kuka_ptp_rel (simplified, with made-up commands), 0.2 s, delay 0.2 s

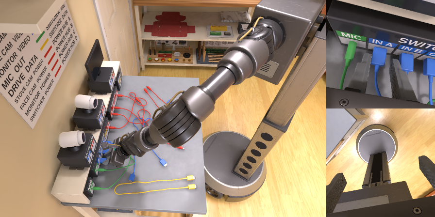R joints 141 23 -80 131 -74 54 -149, 294 -119 512, 0 0 -100, 0 -100 0, 110. L joints 63 84 -121 87 5 -25 -61, 414 728 42, 58 37 -73, 55 -84 0, 29. Torso joints 891. Base. Camera -54 916 924, 39 -50 -78, -80 -60 -1

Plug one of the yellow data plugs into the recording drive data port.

R: PTP_REL {A1 -0.07, A2 -0.25, A3 -0.22, A4 -0.34, A5 -0.14, A6 -0.13, A7 -0.31}
L: PTP_REL {A1 4.29, A2 -1.78, A3 5.42, A4 6.29, A5 -22.46, A6 -7.08, A7 18.80}
L: GRIP(10.8)
